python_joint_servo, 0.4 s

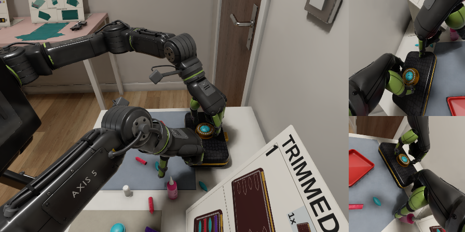R joints 95 21 -88 86 75 -60 30, 559 20 48, 3 1 -100, 77 63 3, 73, tips 15 -12 123, 15 108 123, 6 43 75, -10 40 66, -21 39 60. L joints 94 36 -85 77 89 -61 4, 613 135 59, 0 0 -100, -78 62 0, 32, tips 15 -14 124, 15 -79 125, 6 -44 74, -10 -41 66, -21 -39 59. Torso joints 237. Base. Camera 604 -295 475, -13 74 -66, 99 13 -5
right.servo_j([1.652, 0.375, -1.539, 1.510, 1.314, -1.041, 0.532])
right.gripper.move(0.073)
right.move_thumb(0.015, -0.012, 0.123)
right.move_index(0.015, 0.108, 0.123)
right.move_middle(0.006, 0.043, 0.075)
right.move_ring(-0.010, 0.040, 0.066)
right.move_little(-0.021, 0.039, 0.060)
left.servo_j([1.636, 0.624, -1.483, 1.346, 1.548, -1.060, 0.064])
left.gripper.move(0.032)
left.move_thumb(0.015, -0.014, 0.124)
left.move_index(0.015, -0.079, 0.125)
left.move_middle(0.006, -0.044, 0.074)
left.move_ring(-0.010, -0.041, 0.066)
left.move_little(-0.021, -0.039, 0.059)
torso.move(0.237)
base.move(0.000, 0.000, 0.000)

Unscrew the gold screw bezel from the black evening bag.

right.servo_j([1.649, 0.365, -1.545, 1.496, 1.326, -1.053, 0.521])
right.gripper.move(0.072)
right.move_index(0.017, 0.109, 0.122)
right.move_ring(-0.010, 0.040, 0.067)
left.servo_j([1.565, 0.540, -1.344, 1.087, 1.829, -1.220, -0.634])
left.gripper.move(0.025)
left.move_thumb(0.015, -0.019, 0.124)
left.move_index(0.015, -0.074, 0.125)
left.move_ring(-0.009, -0.041, 0.065)
left.move_little(-0.022, -0.039, 0.059)
